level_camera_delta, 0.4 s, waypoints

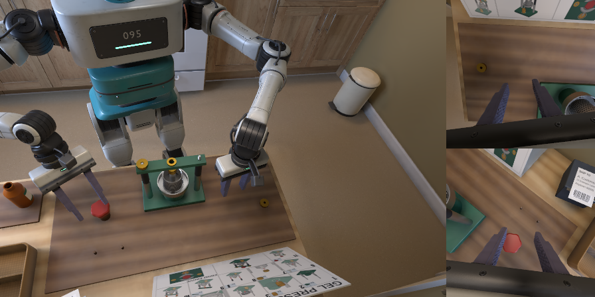R -273 721 291, 29 91 -30, -71 -1 -70, 60. L 116 708 365, 0 100 0, -91 0 -41, 50. Base. Camera 860, 10 81 58, 99 -12 0

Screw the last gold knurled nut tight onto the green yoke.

R500500500 L570548510500419500500 B500500500
